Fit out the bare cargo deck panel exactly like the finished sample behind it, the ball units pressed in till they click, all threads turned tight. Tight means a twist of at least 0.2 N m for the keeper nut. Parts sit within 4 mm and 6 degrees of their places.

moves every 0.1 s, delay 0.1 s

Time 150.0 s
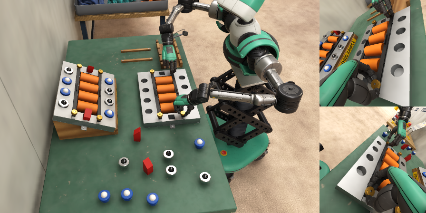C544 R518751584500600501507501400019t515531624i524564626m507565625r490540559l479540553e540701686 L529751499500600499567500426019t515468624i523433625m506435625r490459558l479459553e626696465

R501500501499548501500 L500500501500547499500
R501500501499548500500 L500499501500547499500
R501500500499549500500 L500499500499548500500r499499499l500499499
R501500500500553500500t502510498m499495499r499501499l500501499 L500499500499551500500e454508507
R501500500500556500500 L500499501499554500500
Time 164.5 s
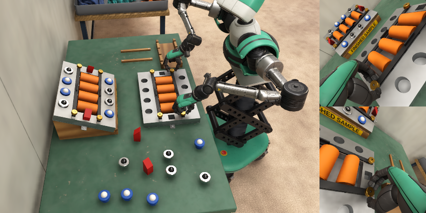C544 R518751584500600500401500514022t511528623i525568625m505563623r491541557l478542551e533684662 L529751500501600500599499485021t520469623i524435624m506432625r490458556l478458551e632695466

R501500500500458500500 L499500499500458501500t500499499i499505499
R501500500500467500500t502499501i499500500m501503502r500500502l501499502 L499501498500466501500t498501500i499500500m500500501r500501502l500501502
R501501500500479500500t504503501i498495500r499499508l501498507 L500501499500478501500t496502501i500498501m500501500r500502510l501503509
R501501500500490500500l501498507 Lt497489498i499503500m500506498r500501508l501502507
Rt502504500i499495500 L500500500500497500500t500477493i499510498m500511496r500500503l501500502
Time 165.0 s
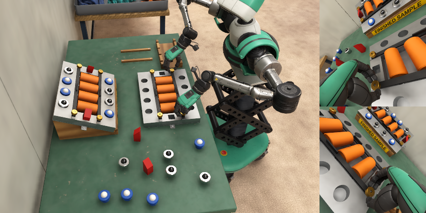C544 R518751584500600500409500457023t514529624i524566625m506567625r490540563l479539557e538685679 L529751500500600500591500541023t517472624i524434625m506433625r490460562l479461556e625697465

Rt501501500i500499500m500499500 Lt502480493i499509497m500508496r500500497
Rt502512497i499493498m500493498r500500499l500500499 Lt502479492i498511496m499508496r500500497
Rt503523492i498487496m499487495r500500497l500500497 Lt503476491i498512496m499509496r500500497l500500498
Rt503529488i498484494m499485493l501500497 Lt503473489i498513496m499510496r500500497l500500498
Rt502520493i498489496m500490496r500500497l501501497 Ll500499498
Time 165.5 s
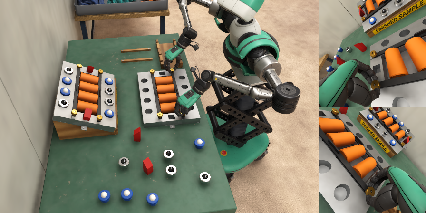C544 R518751584500600500410500457018t515532624i524564626m506565625r490540564l479539557e538685679 L529751500500600500591500542018t517469624i523435625m506436624r490460560l479460555e624697465

R500499500500508500500t502518493r500500497 L500500500500508500500r500499497l500499498
R500499500500520500500l500500498e493494482 L500500500500520500500t504474489l500499498
R499499500500528500500r500501497l500500498 L500500500500528500500
R499499501500531500500t503520493l500500498 L500500501500531500500
R499499502500531500500t506523492i498488496m499488495r500501497l500501498 L500499502500532500500t499479492i498513496m501506498r499499499l500499499
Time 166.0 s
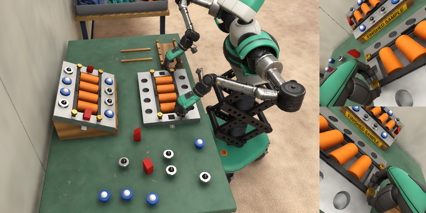C544 R518751584500600500401500483018t511532623i524563625m507566625r490540559l479540554e536684673 L529751500500600500599500516017t521467623i524435625m505438624r490459557l478459552e629695466

R500499503500531500500t508526490i498487496m499486494l500501498 L500499503500532500500t496484495i499511497m501503499
R500499502500531500500t510527489i498486495m499486494r500501498e493500470 L501499504500532500500t494482494i499513496m501504499r500499499
R500500503500532500500t512527489l500501499 L501500503500531500500t494479492i498514495m501506497r500499499
R501499503501524500500r500501499l500501499 L501499502500524500500t494483493i498511496m501507497
R501499501501512500500 Lt495481492i498510496m501511495
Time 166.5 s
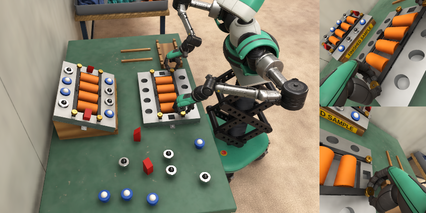C544 R518751584500600500407500536014t508533623i526563625m506561624r490542557l478541552e532685660 L529751501500600500593500463014t523466623i523437624m505435625r490458556l478458551e631694466

Rt513526489i495484494m499493497r500501499 L500499500500504500500t494478491i499511496m500512495
Lt494482493i499508498m500511496r500499500
Lt493487495i500505499m500508497
Rt513524490m500496498 Lt494485494i499505498m500509496
Rt507512496i499492497m500498499 Lt497492498i500503499m500505498
Rt500499500i501500500m501500500 Lt501500500i500500499m500501500r500501500
Ri500501500m500501500 Lt500501500i500499500m500499500
Rt500499500i500501500m500502500 Lt500501500i500498500m500499500
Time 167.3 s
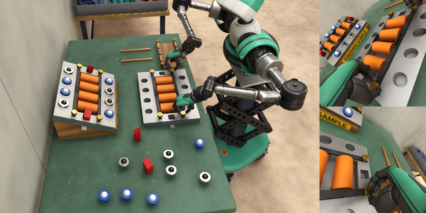C544 R519751585500600501409500541014t509533623i525565625m505559623r490543556l478542551e532685657 L529751501500600500590500457015t522466623i524438624m505434625r490457556l478458551e631694466

Rt501499500i500502500m500502500 Lt499501500m500499500
Rt501498500i500503500m500503500
Rt501498500
Rt501498500i499500500m500502500 Li499500500
R499500499500488500500t501499500i500498500
R499499497500469500500e506493524 Lt499500500i499501500
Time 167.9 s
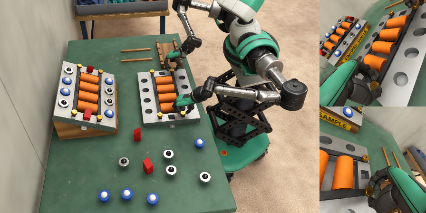C544 R518751584500600501409500541022t509530623i524569625m505564623r490543556l478542551e531685657 L529751501500600500590500457019t523468623i524436624m505432625r490458556l478458551e631694466

R500498498500456500500r500500501 Lt498500499e500502500
R501498499500451500500m500499500
R501500500500456500500
R501500500500466500500t502499501i499500500m501502501r500499502l500499502e512503532
R501501500500479500500t505502502i499495500m501504502r500498509l501497509 Li500501499
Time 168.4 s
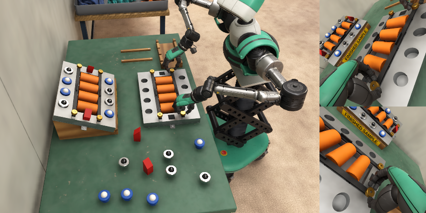C544 R518751584500600501403500475022t510529623i524567625m505565624r490543557l478542551e536685674 L529751501500600500590500457020t521469623i523436624m505433625r490458556l478458551e631694466

Lm500501500
Rt503504501i500495500 Lt500498500i500502499
R500500501500500500500t502505498i500498499m500497499
Rt501513496i499495498m500494498r500500498l500501498 Lt494501501i501497501m501502499r500502510l501503508
Rt502517494i498492497m500491497r500500497l501500497 Lt495495499i500500501m501505498r500502507l501503506
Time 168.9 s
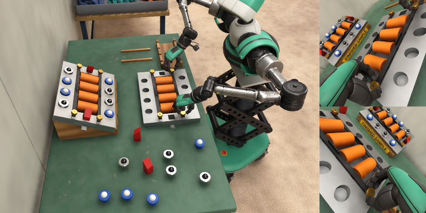C544 R518751584500600500410500457021t514530625i524564626m506568625r490541566l479539560e538685679 L529751501500600500590500457020t521469623i523436623m505433625r490458556l478458551e631694466

R499499500500508500500t501518494i498491497l501500497 Lt496492498i500502500m500506498r500500502l501501502
R499499500500519500500t501520493i498490497m500492497r500500497l501501497 Lt499495499i500501500m500503499r500500497
R499499501499528500500r500500497l501500497e491497476 Lt500500501i500498501m500502500r500500497
R498499502499531500500t503521493i498489497m499490497l500500498 Lr500499498l500499498
R498499503500532500500t506524491i498488496m499488495r500500497l500500498 Lr500499499
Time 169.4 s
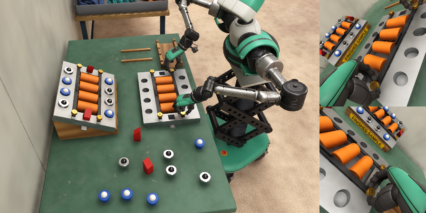C544 R519751583500600500403500477018t511532623i524563625m507566625r490541561l479540555e536685674 L529751501500600500590500457020t518469623i523434625m506433625r490459560l479460555e631694466

R499499503501532500500t508527489i498487495m499487495l500500498e492497470 Lt499498500i500501500m500504500r500499500l500499500
R500499502501532500500t509529488i497486495r500501497l500501498 Lt499499500r500500502l500501501e500502500
R500499503500532500500 Lm500503500l500501502
R500500503500525500500t512527489l500501499 Lt499500500r500501502
Rt513527489i497484494r499501499l500501499 L501499501t499500500m500502499r500501502l501500502
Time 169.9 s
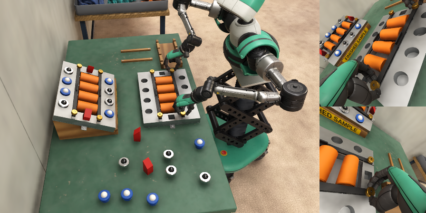C544 R518751584500600500405500531015t507533623i524563625m506563624r491541557l479540552e532685660 L529752500500600500590500457021t517470624i523434625m507434626r490459561l478460555e631695466

hold
Li500499500r500500502
R500499500t513526489m500494497r500501499 Ll500500501
Rt506513497i498492498m500497499 Lt499500500
Rt499500500i499500500m500501500r500499500
Rt500499500i500501500r500499500
Rt500499500i500502500m500502500 Ll500501501
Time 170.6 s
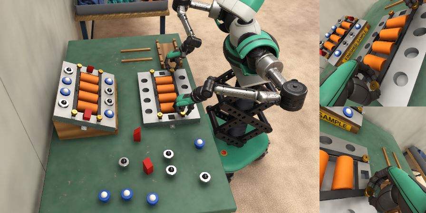C544 R518751585500600500409500541016t508532623i525564626m506562623r490542556l478541551e531686657 L529751501500600500590500457023t516471625i523433625m507433626r490459564l479460557e631695466

Rt501499500i500502500m500502500
Rt501497500i500503500m500503500 Lr500500501
Ri500502500m500503500
Rm500501500
Rt503498501m500500501r500500503l500499502
Rt505498501i499500500m500501501r500499503l500498505
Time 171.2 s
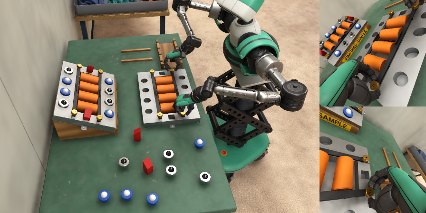C544 R518751584500600500409500541024t508528623i525568626m506566624r490541556l478541551e531686657 L529751501500600500590500457023t516471625i523433625m507433626r490459565l479461558e631695466

R498492500t505498501r500499507 L498492500
R495480499t504499500m500502501e503486502 L495480499
R490477499500492500500r500500504l501500502e506480508 L488476499500491500500
R485484498500480500500r500500502l501500502e507485519 L483484498500478500500t499503500i500499500m500497500r500500501l500500501
R484493499500468500500t501500500r500500502e508495529 L480492498500467500500
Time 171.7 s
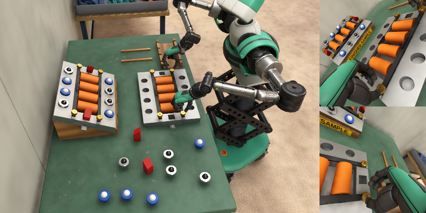C544 R515744584500600500406500534027t514526624i524568626m506568625r490540564l479539557e533681658 L526745500500600500594500465022t516471625i523433625m506435625r490459565l479461558e629695466

R486497499500462500500r500500502l500500502e509501536 L481497498500461500500
R488498499500459500500 L482498498500458501500
R489499499500458500500 L483499498500458501500
R490500499500458500500 L483499498500458501500
R489499499500458500500e511510529 L482499498500457500500
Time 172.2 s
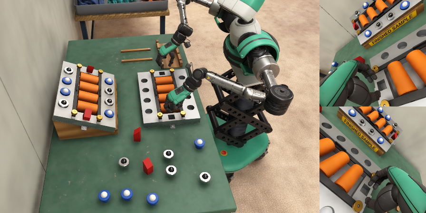C544 R509743583500600501405501468027t515526624i524568626m506568625r490540566l478539559e537682675 L517743499500600501595500532027t515474625i523432625m507432625r490459565l478461559e617699464

R488500499500458500500e509509522 L482500498500457500500
R488500499499458500500e506510516 L483501498500458500500e447514512
R489500499499458500500 L484501498500458500500e448511516
R488499499499458500500 L484500499500458499500e448509520
R489500499500458500500 L483501499500466499500e455508521
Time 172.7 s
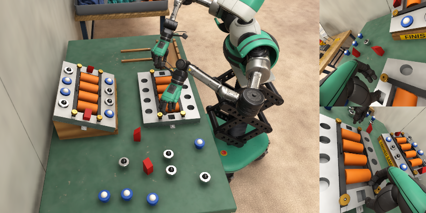C544 R503743582500600501451501413027t515526624i524568626m506568625r490540566l478539559e540687684 L508743498499600501548500588027t515474625i523432625m507432625r490459565l478461559e592706469

R488500498500457500500 L480502498499478499500e466505518
R489500498499457500500 L484501498499488499500
R490501498499457500500 L492501499
R490500498500458500500
R490500498500459500500
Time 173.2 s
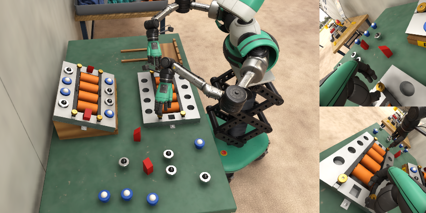C544 R497743582500600500523500403027t515526624i524568626m506568625r490540566l478539559e535696676 L501744497501600500521500598027t515474625i523432625m507432625r490459565l478461559e577708476

R487501498500466500500
R483502498500478501500
R485501498501489501500
R492500500
hold
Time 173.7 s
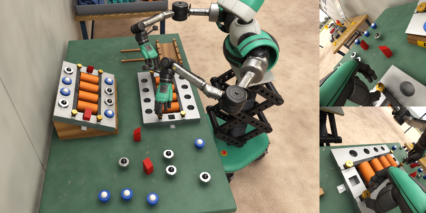C544 R490744580500600500561500421027t515526624i524568626m506568625r490540566l478539559e530700657 L501744497501600500521500598027t515474625i523432625m507432625r490459565l478461559e577708476

R500500501500500500500
hold
hold
hold
hold
R500499500
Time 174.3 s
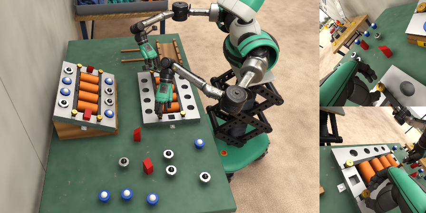C544 R490744581500600500561500421027t515526624i524568626m506568625r490540566l478539559e530700656 L501744497501600500521500598027t515474625i523432625m507432625r490459565l478461559e577708476

R499500499
hold
R500500499
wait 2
R501505501 L500506501500500501500
R500511501e501502503 L500512501
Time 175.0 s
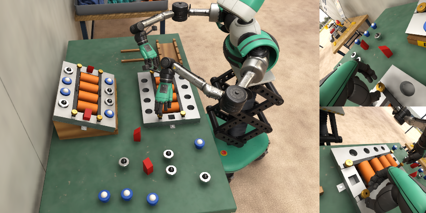C544 R490744580500600500561500421027t515526624i524568626m506568625r490540566l478539559e530700656 L501744497501600500521500598027t515474625i523432625m507432625r490459565l478461559e577708476

R500514501e501503503 L500515500
R500512500t500502500i500497500m500497500 L500513500t500496500i500502500m500503500
R500509500t500504500i500494500m500495500 L500509500t500493500i500504500m500505500
R500505500500504501500 L501505500501505500500i500504500m500505500
R500502501500525501500t500504500i499495500m500495500 L500501500500525500500t500499500i500502500m500501500
